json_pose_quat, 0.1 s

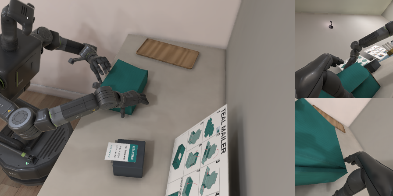R 735 -46 852, 11 18 -98, 51 84 21, 96, tips 15 -12 123, 21 102 125, 4 106 125, -13 107 122, -28 103 103. L 544 56 898, 66 -60 -46, -33 31 -89, 96, tips 15 12 123, 21 -102 126, 4 -106 126, -13 -107 122, -28 -103 103. Base. Camera 979 -756 1674, -17 68 -71, 96 28 4
{"right": {"position": [0.735, -0.046, 0.852], "rotation": [0.028, 0.268, 0.958, 0.103], "gripper": 0.096, "thumb": [0.015, -0.012, 0.123], "index": [0.021, 0.102, 0.125], "middle": [0.004, 0.106, 0.125], "ring": [-0.013, 0.107, 0.122], "little": [-0.028, 0.103, 0.103]}, "left": {"position": [0.544, 0.056, 0.898], "rotation": [0.212, -0.342, 0.782, -0.476], "gripper": 0.096, "thumb": [0.015, 0.012, 0.123], "index": [0.021, -0.102, 0.126], "middle": [0.004, -0.106, 0.126], "ring": [-0.013, -0.107, 0.122], "little": [-0.028, -0.103, 0.103]}, "base": [0.000, 0.000, 0.000]}

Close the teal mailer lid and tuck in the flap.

{"right": {"position": [0.735, -0.045, 0.851], "thumb": [0.016, -0.012, 0.124], "index": [0.021, 0.106, 0.124], "little": [-0.028, 0.105, 0.102]}, "left": {"position": [0.560, 0.057, 0.894], "rotation": [0.219, -0.338, 0.782, -0.477], "index": [0.021, -0.106, 0.124], "little": [-0.029, -0.104, 0.102]}}
